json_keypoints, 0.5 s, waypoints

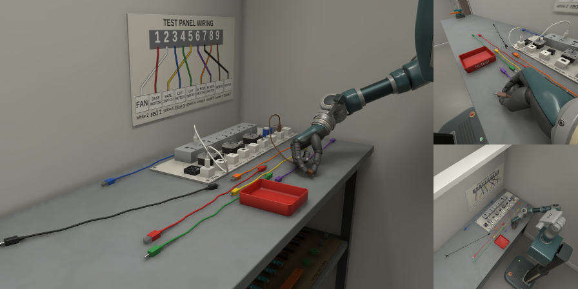R 367 -189 22, -39 51 -77, 80 59 -1, 1, tips 15 35 124, 16 58 125, 6 44 71, -10 40 63, -21 39 57. Base. Camera 13 854 399, 51 -81 -28, -85 -53 1
{"arm": {"points": [413.0, -250.4, 113.6, 358.4, -194.8, 21.7, 375.0, -182.6, 21.6], "thumb": [15.1, 35.2, 124.1], "index": [15.8, 58.1, 125.0], "middle": [6.2, 43.6, 71.3], "ring": [-9.8, 40.1, 63.3], "little": [-20.8, 39.0, 56.7]}, "base": [0.0, 0.0, 0.000]}

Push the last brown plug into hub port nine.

{"arm": {"points": [414.3, -250.8, 121.0, 360.1, -195.3, 28.9, 376.1, -183.4, 28.8], "thumb": [16.0, 44.5, 121.4], "index": [17.1, 50.1, 122.4], "middle": [6.3, 43.7, 65.9], "ring": [-9.8, 40.6, 59.6], "little": [-21.0, 40.1, 54.0]}}
